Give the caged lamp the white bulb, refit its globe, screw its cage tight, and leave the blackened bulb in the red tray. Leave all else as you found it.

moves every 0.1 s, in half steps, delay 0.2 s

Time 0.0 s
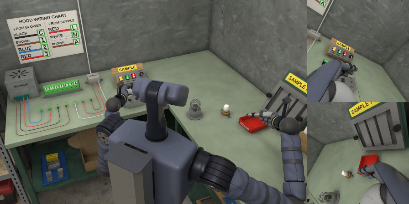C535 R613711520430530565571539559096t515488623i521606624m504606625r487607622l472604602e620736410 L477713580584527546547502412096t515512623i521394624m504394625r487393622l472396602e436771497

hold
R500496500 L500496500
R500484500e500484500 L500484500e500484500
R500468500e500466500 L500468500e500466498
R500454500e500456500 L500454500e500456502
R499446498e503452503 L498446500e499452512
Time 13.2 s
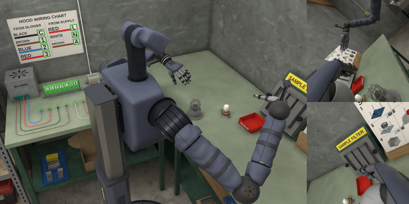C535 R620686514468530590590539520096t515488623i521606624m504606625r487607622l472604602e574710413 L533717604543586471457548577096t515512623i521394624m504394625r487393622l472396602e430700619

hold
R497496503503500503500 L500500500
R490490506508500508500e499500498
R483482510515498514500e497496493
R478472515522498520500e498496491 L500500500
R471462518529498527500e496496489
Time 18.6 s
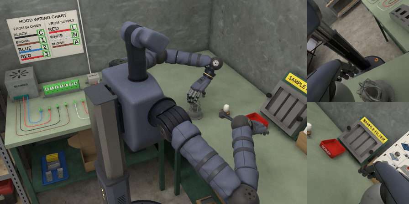C535 R603724492515598513573481566096t515488623i521606624m504606625r487607622l472604602e564694391 L555737589500600500589500546086t515504624i521403625m504403625r488402622l473406607e505679616

L498546500500556500500e521510482
L500538500500546500500e513510487
L500530500500536500500e511506490
L500522498500528500500e512496491
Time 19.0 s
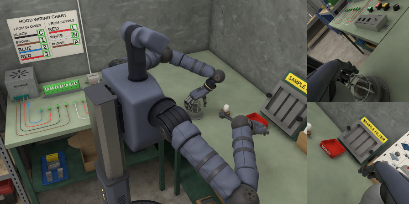C535 R603724492515598513573481566096t515488623i521606624m504606625r487607622l472604602e564694391 L555748590500600500600500499086t515504624i521403625m504403625r488402622l473406607e511677611

L500516498500520500500e508486494
L500508500500510500500e507488496
hold
hold
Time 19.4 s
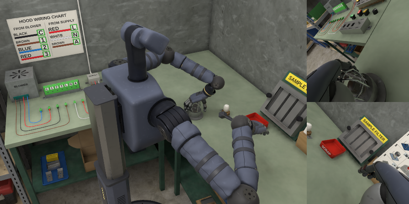C535 R603724492515598513573481566096t515488623i521606624m504606625r487607622l472604602e564694391 L555754589500600500597500477086t515504624i521403625m504403625r488402622l473406607e513677609

L500500500500500500500
L498500500t500495500i500506500m500504500r500504500l500505502
L496500499t500494500m500505500r500505500l500506502
L496500501500498500500t500494500i500506500m500505500r500505500l500506501
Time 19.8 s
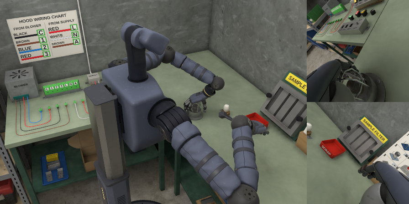C535 R603724492515598513573481566096t515488623i521606624m504606625r487607622l472604602e564694391 L555754589500600500597500475085t515503624i521403625m504403625r488402622l473406607e514676609

Lt500494500i500507500m500505500r500505500l500505500
L498500501500498500500t500494500i500507500m500505500r500505500l500505500
Lt500495500i500501500m500505500r500505500l500505500
Lt500495500m500505500r500505500l500505500
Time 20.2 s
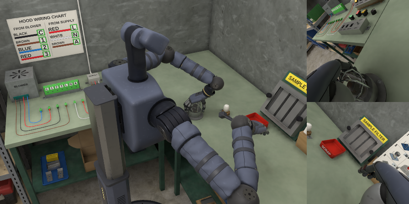C535 R603724492515598513573481566096t515488623i521606624m504606625r487607622l472604602e564694391 L554754590500600500597500476070t515495624i521411625m504410625r488409622l473415609e513676609

Lt499500500m500505500r500505500l500505500
L500500500500498500500t500491500i500507501m500502500r500505500l500497500
Lt502472496i500518499m500507499
L500500500500496500500t504455489i499526497m500512498
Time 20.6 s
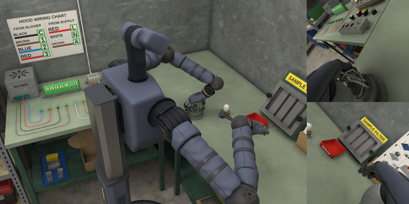C535 R603724492515598513573481566096t515488623i521606624m504606625r487607622l472604602e564694391 L554754590500600500597500477066t515493624i521411625m504413625r488416622l473421609e513676609

L500500500500492500500t505452486i499528496m500514497
L500500500500490500500t505451485i499530495m500516497r500502500l500502500
L498500500498486500500t506452485r500503500
L498500500498482500500t508452485m500517497
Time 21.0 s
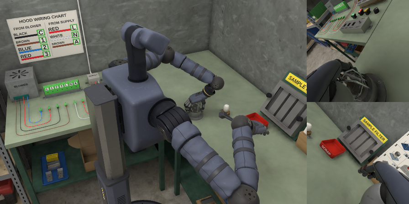C535 R603724492514598513573481566096t515488623i521606624m504606625r487607622l472604602e564694391 L554754590500600500598501481062t513489624i521413625m504413625r488418622l473416609e513676609

L498500500500476500500
L498498500500468498500
L498498500500458498500
L498500500500448500500t511452485e488506509
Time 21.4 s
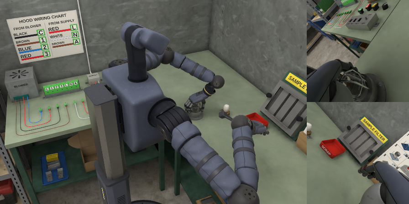C535 R603724492515598513573481566096t515488623i521606624m504606625r487607622l472604602e564694391 L554754590499600500600501495061t511489624i522413625m504413625r488420622l473418609e513677610

L498500500500432500500
L498500501500418498500
L497500503500406498500e453510534
L497500503498398500500
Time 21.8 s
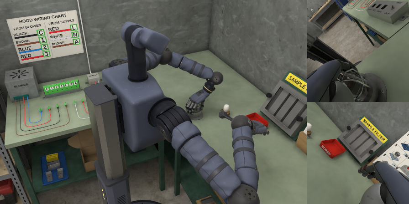C535 R603724492515598513573481566096t515488623i521606624m504606625r487607622l472604602e564694391 L554754590500600500593500537061t516490625i521413625m503414625r488421622l473418609e510679612

L497500503498394500500e426504544
L495500503500394500500
L496500501500394500500e412494543
L496500501500392498500t504452484i499531495m501515497
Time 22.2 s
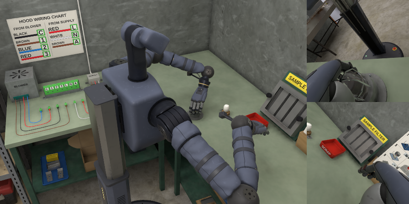C535 R603724492514598513573481566096t515488623i521606624m504606625r487607622l472604602e564694391 L554754590500600500543500590061t517490625i521413625m503414625r488421622l473418609e498681620

L496500501500392498500
L494500499500396500500e416480525
L496500499500410500500
L497500497500424498500t503452485e456462512
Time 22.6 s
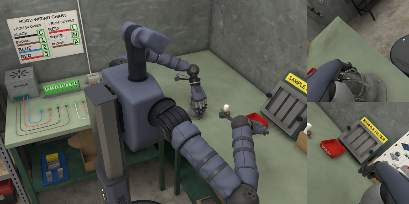C535 R603724492514598513573481566096t515488623i521606624m504606625r487607622l472604602e564694391 L554754590500600500466500594061t517489624i521412625m503414625r488421622l473418609e479680627

L497500497502432499500
L499500498502440500500
L499500498500446500500
L499500498500450500500e496480501
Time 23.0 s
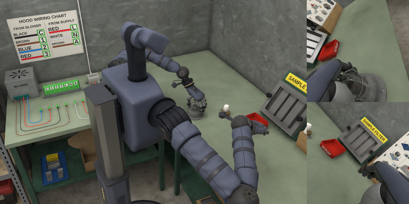C535 R603724492515598513573481566096t515488623i521606624m504606625r487607622l472604602e564694391 L553754590500600500421500562061t516489624i521412625m503414625r488421622l473418609e469673630

L499500498500452500500
L499500498500458500500
L500500498500466500500
L500500498500472500500
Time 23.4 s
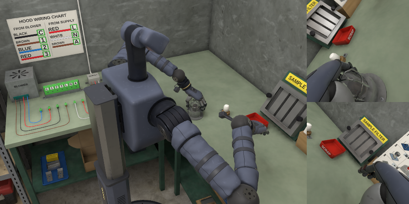C535 R603724492515598513573481566096t515488623i521606624m504606625r487607622l472604602e564694391 L553754590500600500405500530061t515489624i521412625m503414625r488421622l473418609e467670631

L500500498500476502500
L500500498500476502500
L500500498500476500500
L500500498500476500500
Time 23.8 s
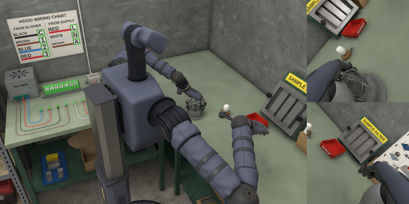C535 R603724492515598513573481566096t515488623i521606624m504606625r487607622l472604602e564694391 L553754590500600500400500510061t515489624i521412625m503414625r488421622l473418609e465674631

L500500498500476500500
L500500498502476500500
L502498499502474500500
L502498499500468500500e517506498
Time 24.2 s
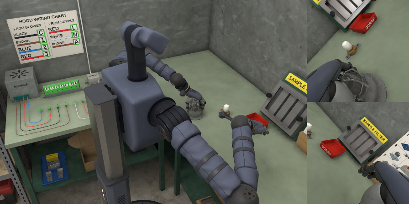C535 R603724492515598513573481566096t515488623i521606624m504606625r487607622l472604602e564694391 L553754590500600500400500492061t515489624i521412625m503414625r488421622l473418609e465677630

L502498499500466500500
L502498499500466500500
L502498499500464502500
L502498499500464502500
